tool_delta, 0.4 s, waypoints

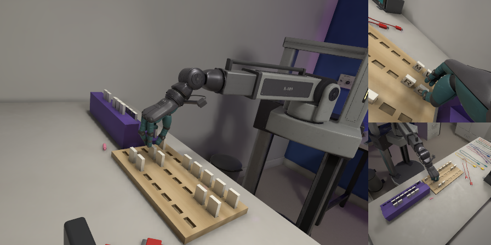R -43 309 666, -3 100 -3, -79 -4 -61, 19, tips 15 31 122, 23 64 123, 6 64 123, -9 31 78, -18 32 70. Base. Camera 1200, 6 33 94, 99 -17 0

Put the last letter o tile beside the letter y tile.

R500499519500500500485t500507500i500490498m500491500r500500499l501500500 B500500500
